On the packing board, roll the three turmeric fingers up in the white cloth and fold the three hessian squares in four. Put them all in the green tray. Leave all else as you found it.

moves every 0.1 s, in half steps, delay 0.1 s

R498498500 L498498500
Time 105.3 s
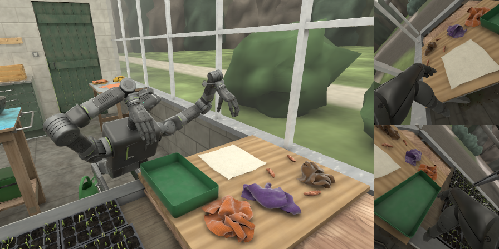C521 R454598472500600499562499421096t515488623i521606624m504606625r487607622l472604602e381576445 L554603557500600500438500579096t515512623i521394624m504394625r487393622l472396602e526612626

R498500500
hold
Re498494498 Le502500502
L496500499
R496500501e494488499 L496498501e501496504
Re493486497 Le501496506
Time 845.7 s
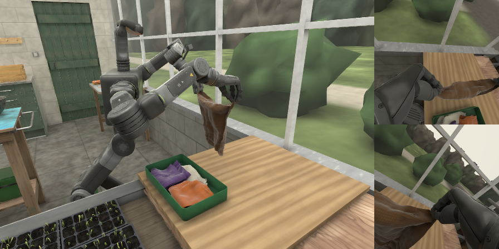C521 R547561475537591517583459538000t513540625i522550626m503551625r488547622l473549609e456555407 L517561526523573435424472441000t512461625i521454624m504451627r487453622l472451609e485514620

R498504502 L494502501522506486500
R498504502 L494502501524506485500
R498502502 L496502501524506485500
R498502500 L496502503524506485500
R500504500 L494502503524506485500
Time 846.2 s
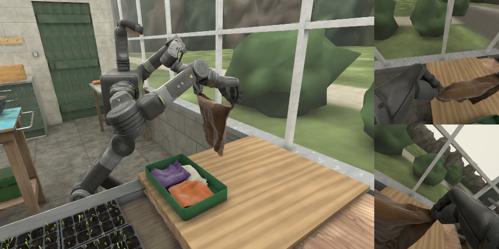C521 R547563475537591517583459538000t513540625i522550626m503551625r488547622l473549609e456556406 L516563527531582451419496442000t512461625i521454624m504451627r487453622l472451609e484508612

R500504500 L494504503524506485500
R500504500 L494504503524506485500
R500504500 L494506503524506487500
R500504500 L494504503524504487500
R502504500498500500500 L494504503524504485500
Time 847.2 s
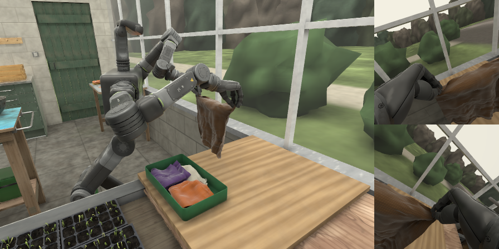C521 R548566474537591516583460538000t513540625i522550626m503551625r488547622l473549609e455556406 L514566528548586485418539458000t512461625i521454624m504451627r487453622l472451609e479500595

L499500504506502497500
hold
R500500502
hold
hold
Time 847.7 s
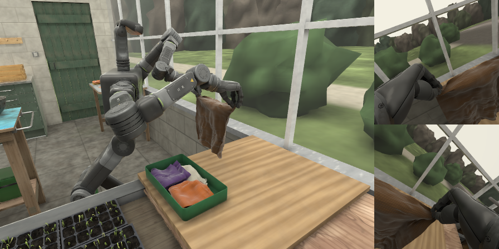C521 R548567473537591516583460538000t513541625i522550626m503551625r488547622l473549609e454556406 L514566529550586486418541459000t512461625i521454624m504451627r487453622l472451609e480501594

hold
hold
hold
hold
hold
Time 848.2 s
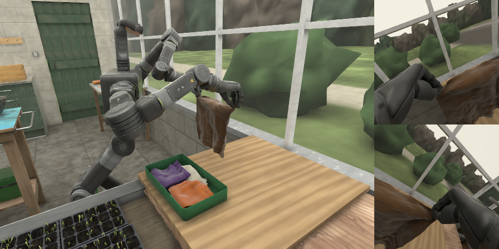C521 R548567473537591516583460538000t513541625i522550626m503551625r488547622l473549609e454556406 L514566528549586486418541459000t512461625i521454624m504451627r487453622l472451609e480501594

hold
hold
hold
hold
hold
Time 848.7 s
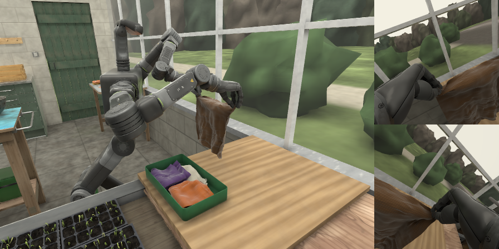C521 R548567473537591516583459538000t513541625i522550626m503551625r488547622l473549609e454556406 L514566528549586486418541459000t512461625i521454624m504451627r487453622l472451609e480501594

hold
hold
hold
hold
hold
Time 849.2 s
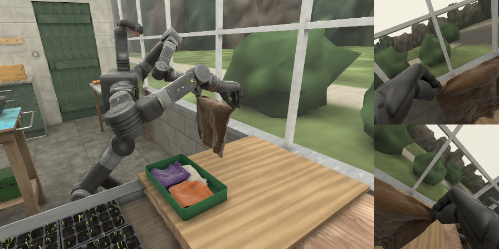C521 R548567473537591516583459538000t513541625i522550626m503551625r488547622l473549609e454556406 L514566528549586486418541459000t512461625i521454624m504451627r487453622l472451609e480501594

hold
hold
hold
hold
hold
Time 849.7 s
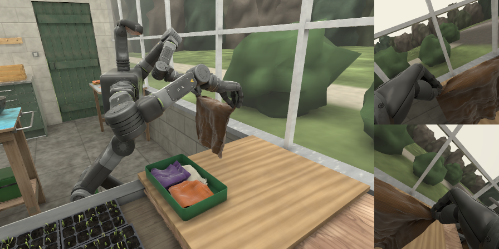C521 R548567473537591516583459538000t513541625i522550626m503551625r488547622l473549609e454556406 L514566528549586486418541459000t512461625i521454624m504451627r487453622l472451609e480501594

hold
hold
hold
hold
hold
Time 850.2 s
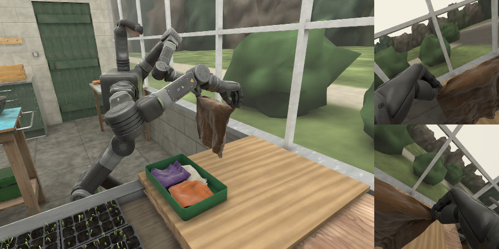C521 R548567473537591516583459538000t513541625i522550626m503551625r488547622l473549609e454556406 L514566528549586486418541459000t512461625i521454624m504451627r487453622l472451609e480501594

hold
hold
hold
hold
hold
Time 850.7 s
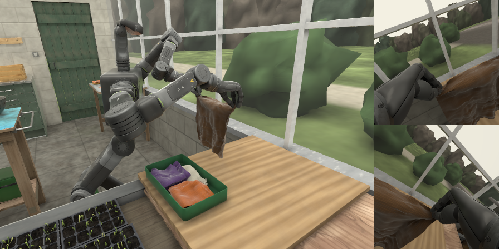C521 R548567473537591516583459538000t513541625i522550626m503551625r488547622l473549609e454556406 L514566528549586486418541459000t512461625i521454624m504451627r487453622l472451609e480501594

hold
hold
hold
hold
hold
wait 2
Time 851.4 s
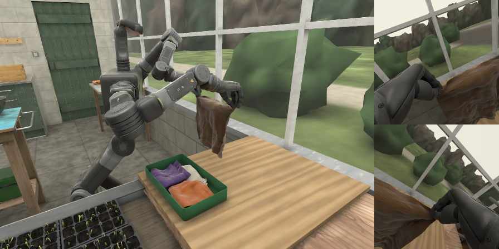C521 R548567473537591516583459538000t513541625i522550626m503551625r488547622l473549609e454556406 L514566528549586486418541459000t512461625i521454624m504451627r487453622l472451609e480501594

hold
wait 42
R501506504 L496506503e509512496
R501518506 L496512503e518522497
R502530510498500502500 L494520503502500502500e526532495
R504538509 L494526503503498504500e532540496
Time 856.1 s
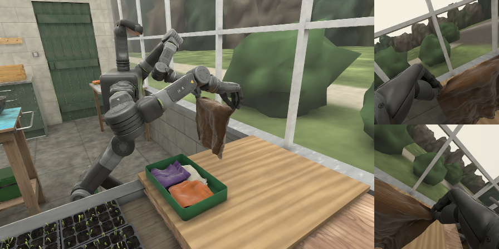C521 R548569474537592516583460538000t513541625i522550626m503551625r488547622l473549609e455556406 L514568528549586486418541459000t512461625i521454624m504451627r487453622l472451609e483505594

R506540511498500502500 L494528503501498504500e534546495
R504542511 L495528505501500504500e531546500
R507540515498500502500 L498528509501500504500e529550502
R511538516 L504526511e526546507
R518532519498502502500 L513526516500500502500e512520510
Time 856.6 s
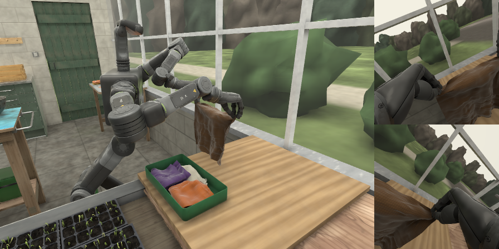C521 R550581477534593515584462539000t513541625i522550626m503551625r488547622l473549609e457559407 L513577529546588488417538459000t512461625i521454624m504451627r487453622l472451609e492518595

R525530522499502504500 L520526520499500504500e498498513
R527524523499500504500 L525522524e498496521
R527520523 L530518527499500504500e501506526
R529516523498500502500 L532518526
R529516523496500503500 L532518526498500502500
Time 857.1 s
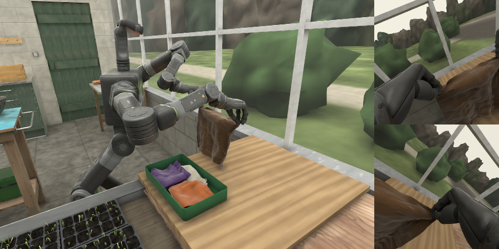C521 R557589482532594515586465538000t513541625i522550626m503551625r488547622l473549609e467562411 L520583535543589487416535459000t512461625i521454624m504451627r487453622l472451609e492519602

R529516523496500503500 L530518527498500502500
R529516523498500502500 L530518527499500504500e507526535
R527518521498500502500e532506518 L530520527499500504500e509530535
R527520521498500502500 L532520526498500502500
R527516521498500502500 L529520525498500502500
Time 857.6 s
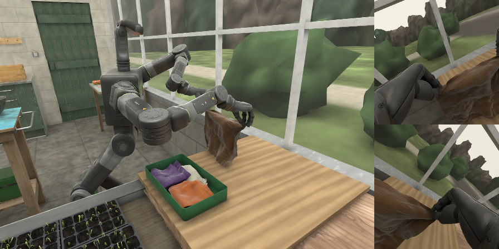C521 R565594488528595513587469539000t513541625i522550626m503551625r488547622l473549609e476565417 L529589541541590486415532458000t512461625i521454624m504451627r487453622l472451609e493525611

R525520522498500502500 L527522523496500503500
R527520521498500502500 L527522525496500503500
R527520521498500502500 L529522525499500504500
R527518521496500503500 L529520525499500504500
R527520521496500503500 L529522525
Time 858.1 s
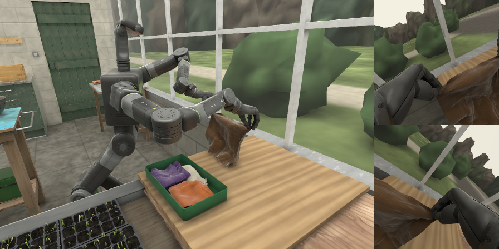C521 R572600494525596512587472540000t513541625i522550626m503551625r488547622l473549609e484568424 L537596547537591484414528458000t512461625i521454624m504451627r487453622l472451609e494530618

R527520521498500502500 L529522523498500502500
R526520519498500502500 L527522523499500504500
R526518519498502502500 L529520525
R527518521498502502500 L529520525498500502500
R527520521499500504500 L529522525497500505500
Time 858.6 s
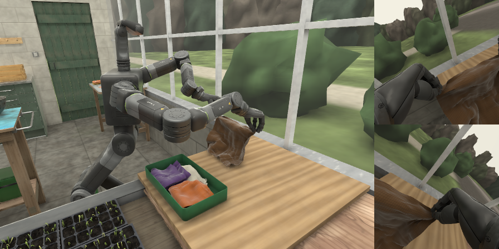C521 R580606499522597510589476540000t513541625i522550626m503551625r488547622l473549609e492570431 L545603553535592483413525457000t512461625i521454624m504451627r487453622l472451609e493534622

R527520521497500505500 L529522525497500505500
R529518521496500503500 L529520525496500503500
R529518521498500502500 L529520523498500502500
R527520521499500504500 L531522523499500504500
R526520519497500505500 L531520524497498505500
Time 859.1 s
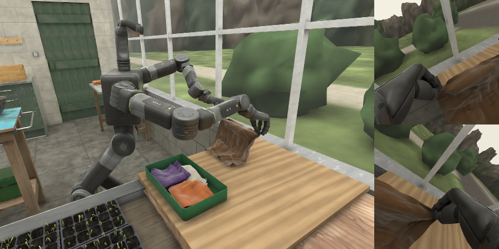C521 R588613505518598508590480540000t513541625i522550626m503551625r488547622l473549609e498573441 L553609559531593481412521457000t512461625i521454624m504451627r487453622l472451609e493539626

R527518521e524498538 L529520525497498505500
R527518521498500502500 L529522525499500504500
R529518521499500504500 L531520524499500504500
R526518519496500503500 L529520523497500505500
R519512515496500503500 L522514518
